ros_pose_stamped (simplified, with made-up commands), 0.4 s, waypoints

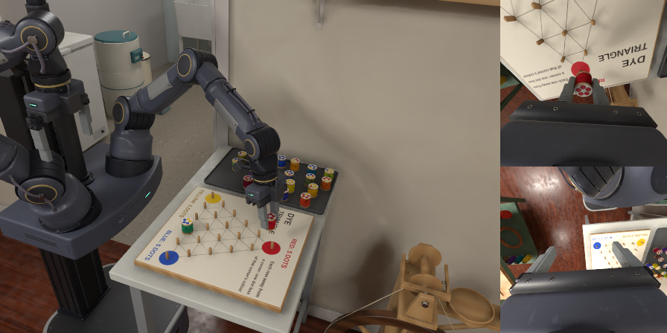R 220 -240 371, 0 0 -100, 0 100 0, 110. L 612 -16 104, 18 -7 -98, 38 93 0, 32. Base. Camera 813 -786 791, -27 79 -55, 94 35 4
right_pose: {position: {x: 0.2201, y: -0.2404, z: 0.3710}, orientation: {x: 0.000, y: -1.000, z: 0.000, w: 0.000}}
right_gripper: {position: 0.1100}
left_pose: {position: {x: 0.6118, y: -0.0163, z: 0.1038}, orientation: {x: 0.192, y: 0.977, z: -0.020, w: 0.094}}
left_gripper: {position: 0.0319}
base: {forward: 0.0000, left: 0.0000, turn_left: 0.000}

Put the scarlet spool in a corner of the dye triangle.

right_pose: {position: {x: 0.2200, y: -0.2402, z: 0.3710}, orientation: {x: 0.000, y: -1.000, z: 0.000, w: 0.000}}
left_pose: {position: {x: 0.6287, y: -0.0314, z: 0.0880}, orientation: {x: 0.190, y: 0.977, z: -0.017, w: 0.097}}
left_gripper: {position: 0.0240}
